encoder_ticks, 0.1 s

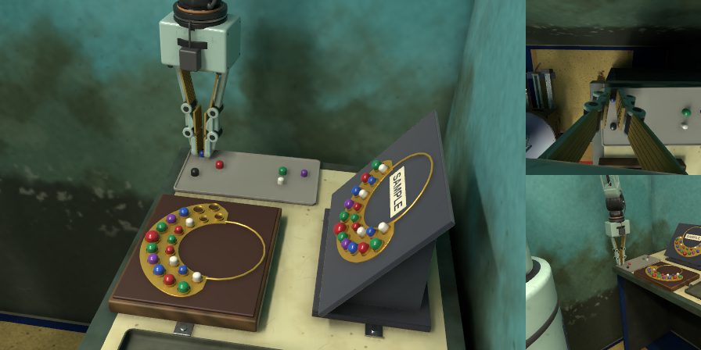R joints -39 62 92 0 26 -44, 686 526 32, 0 0 -100, 99 -13 0, 12. Torso joints 228. Camera 933 -467 639, -11 83 -55, 99 15 3
1607,2752,3095,2048,2345,1549,12,228

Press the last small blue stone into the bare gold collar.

1607,2752,3095,2048,2345,1549,0,228
